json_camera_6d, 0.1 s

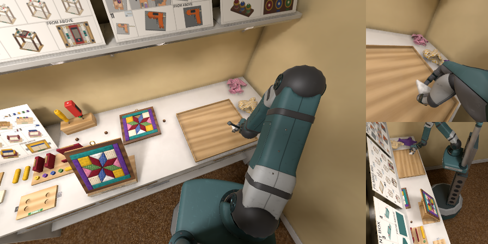R 333 42 926, -20 40 90, 64 -64 43, 16, tips 15 25 124, 15 68 126, 6 44 68. Base. Head 9 56. Camera 864, 0 -56 -83
{"arm": {"position": [0.333, 0.042, 0.926], "rotation": [-0.740, -0.661, 0.125, 0.641, -0.638, 0.426], "gripper": 0.016, "thumb": [0.015, 0.025, 0.124], "index": [0.015, 0.068, 0.126], "middle": [0.006, 0.044, 0.068]}, "base": [0.000, 0.000, 0.000], "head": [0.154, 0.977]}

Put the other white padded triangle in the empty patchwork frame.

{"arm": {"position": [0.278, 0.030, 0.929], "rotation": [-0.805, -0.588, 0.076, 0.550, -0.694, 0.464], "gripper": 0.001, "thumb": [0.015, 0.030, 0.124], "index": [0.015, 0.063, 0.125], "middle": [0.006, 0.044, 0.069]}, "base": [0.000, 0.000, 0.000], "head": [0.155, 0.977]}
